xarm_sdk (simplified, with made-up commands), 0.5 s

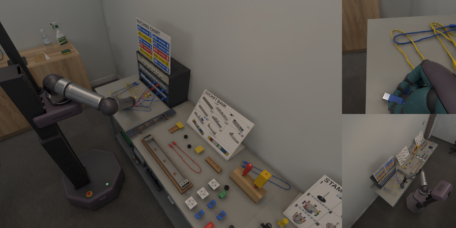R 393 83 794, -49 26 -83, 46 89 0, 2, tips 16 33 124, 16 57 125, 6 44 69, -10 40 61, -21 40 55. Base. Camera 114 -1073 1842, 41 58 -70, 83 -56 2
arm.set_servo_cartesian([393.0, 83.4, 794.0, -179.9, -33.9, 152.3])
arm.set_gripper_position(20)
arm.move_thumb(16.5, 33.1, 124.4)
arm.move_index(15.9, 56.7, 125.4)
arm.move_middle(6.5, 44.0, 69.0)
arm.move_ring(-9.9, 40.0, 61.2)
arm.move_little(-20.9, 40.1, 55.3)
base.move(0.0, 0.0, 0.0)

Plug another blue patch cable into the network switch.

arm.set_servo_cartesian([390.6, 84.7, 812.6, -180.0, -34.0, 150.3])
arm.set_gripper_position(0)
arm.move_thumb(16.5, 49.0, 119.6)
arm.move_index(18.0, 42.6, 120.4)
arm.move_middle(6.6, 44.2, 63.2)
arm.move_ring(-9.8, 40.8, 57.3)
arm.move_little(-21.4, 41.1, 51.2)
base.move(0.0, -0.2, 0.0)
